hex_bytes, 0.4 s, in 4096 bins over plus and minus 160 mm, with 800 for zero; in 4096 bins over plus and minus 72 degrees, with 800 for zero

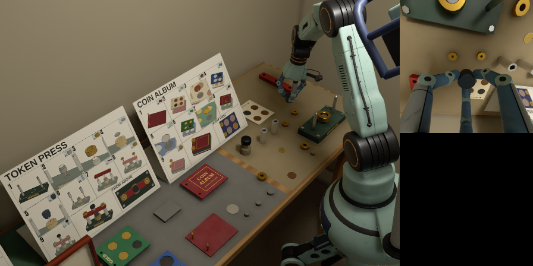R 338 1031 1433, -8 100 -3, -89 -8 -46, 28, tips 0 -22 145, 20 11 146, -19 10 145. Base. Camera 1132, 0 65 76, 100 0 0

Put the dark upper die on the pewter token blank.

B965257428037F88BEE77800800800800800800800800800800800800
